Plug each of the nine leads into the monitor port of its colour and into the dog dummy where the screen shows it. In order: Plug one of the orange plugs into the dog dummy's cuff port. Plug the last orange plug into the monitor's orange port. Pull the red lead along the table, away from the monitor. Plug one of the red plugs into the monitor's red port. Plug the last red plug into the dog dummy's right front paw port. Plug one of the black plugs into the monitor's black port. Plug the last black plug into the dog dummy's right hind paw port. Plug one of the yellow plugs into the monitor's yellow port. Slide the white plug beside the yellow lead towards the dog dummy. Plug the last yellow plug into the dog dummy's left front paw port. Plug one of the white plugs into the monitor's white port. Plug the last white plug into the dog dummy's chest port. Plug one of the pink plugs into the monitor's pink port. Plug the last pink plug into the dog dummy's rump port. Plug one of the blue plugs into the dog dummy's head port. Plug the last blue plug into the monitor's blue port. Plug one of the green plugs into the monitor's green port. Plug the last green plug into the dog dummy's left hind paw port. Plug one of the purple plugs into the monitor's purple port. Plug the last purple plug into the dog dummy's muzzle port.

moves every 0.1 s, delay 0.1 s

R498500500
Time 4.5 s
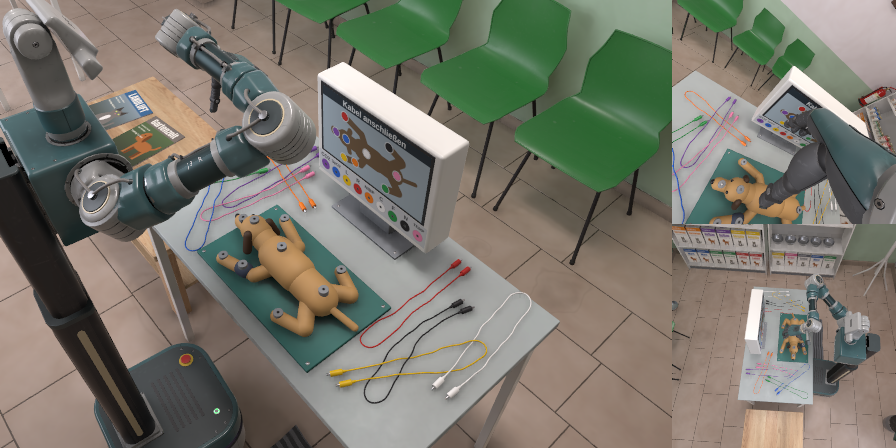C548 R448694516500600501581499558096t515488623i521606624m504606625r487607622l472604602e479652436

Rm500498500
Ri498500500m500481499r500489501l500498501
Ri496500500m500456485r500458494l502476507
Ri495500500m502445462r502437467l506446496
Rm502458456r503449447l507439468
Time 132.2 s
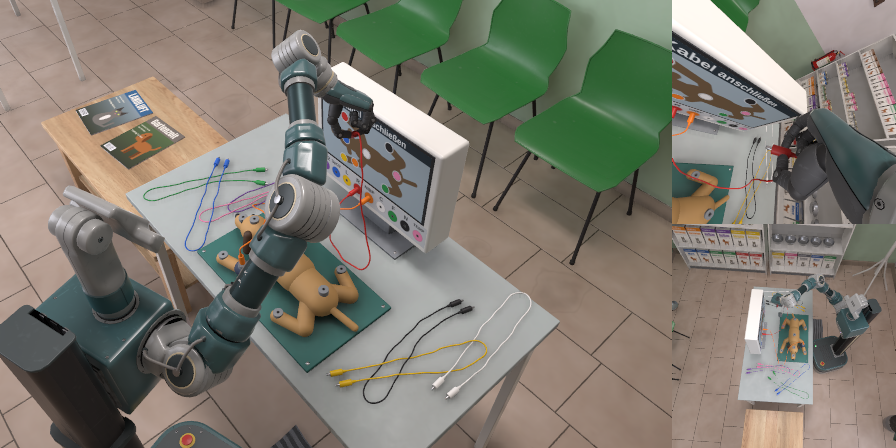C548 R511698489512595470595499532002t518534606i519557608m506545563r489543556l478542551e487676416

R464528535491489496500t501507497i501493497
R465537529491489495500
R467542524492489495500
R468546520492490495500
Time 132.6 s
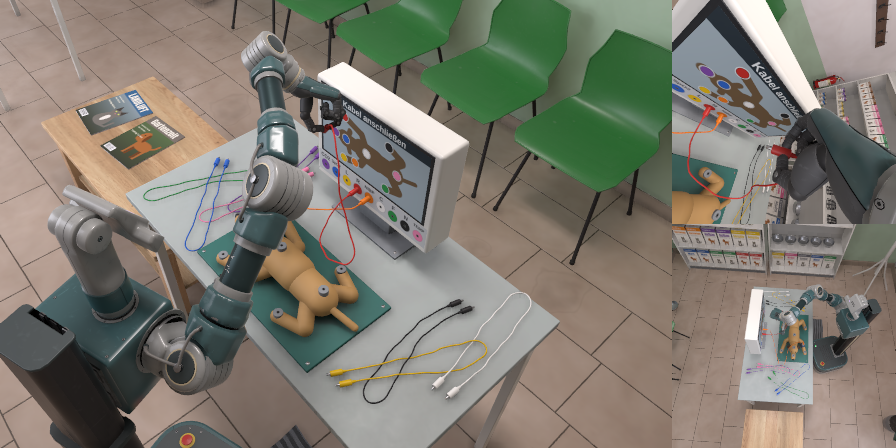C548 R495710505524588459588498548002t518534606i518557608m506545563r489543556l478542551e475682433

R470548518492490494500
R471550517492489494500e491523523
R472550515492489494500e497532525
R473551513492489494500e501540526
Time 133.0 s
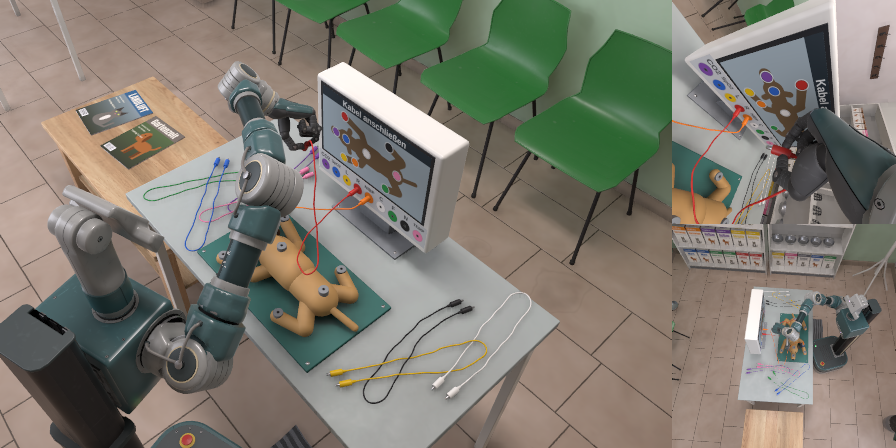C548 R484730512538580453579498561002t518534606i518557608m506545563r489543556l478542551e472692442

R475553511493490494500e502545525
R479555508493490493500e503547522
R482556505493489493500e504550519
R486557502493489492500e504551515
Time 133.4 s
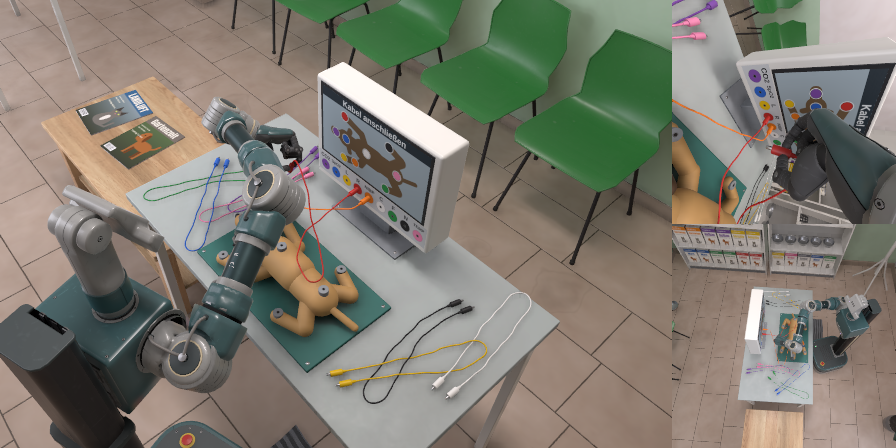C548 R475752517552570452569498572002t518534606i518557608m506545563r489543556l478542551e473710451

R489557499494490492500e504552511
R492552498495491493500e504549507
R494544499496492494500e502542504
R497533499497495496500e500530502
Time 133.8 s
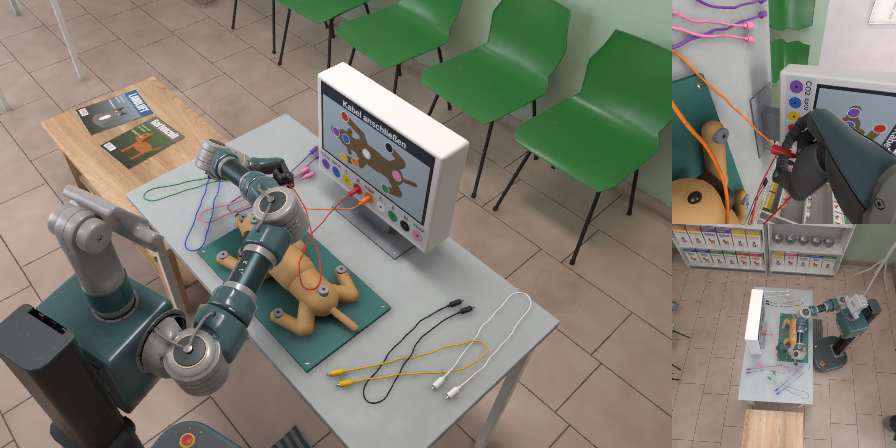C548 R472772517565561454559498581002t518534606i518557608m506545563r489543556l478542551e474726454

R498523499498497498500
R499512499
hold
hold
